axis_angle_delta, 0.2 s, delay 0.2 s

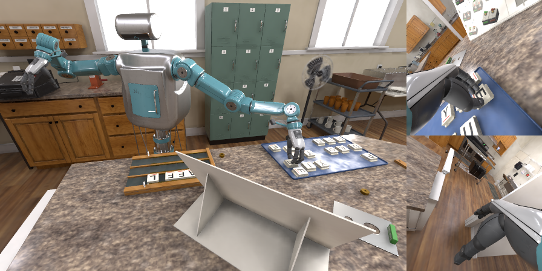R 421 -342 314, 0 0 -100, 100 0 0, 96, tips 15 -12 123, 21 106 124, 4 106 125. L 178 820 35, 0 0 -100, -88 -48 0, 20, tips 15 -29 124, 21 -64 125, 4 -64 126. Base. Camera 979 694 542, -82 -32 -48, -36 93 -1

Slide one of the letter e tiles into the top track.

right position: 0.0 0.0 0.0
left position: 0.1 0.0 1.6; rotation: 0.50 -0.74 0.45 1.1; gripper: 5.0; thumb: 0.0 1.5 0.0; index: 0.0 -1.6 0.0; middle: 0.0 -1.6 -0.1
base: 0.0 0.0 0.0
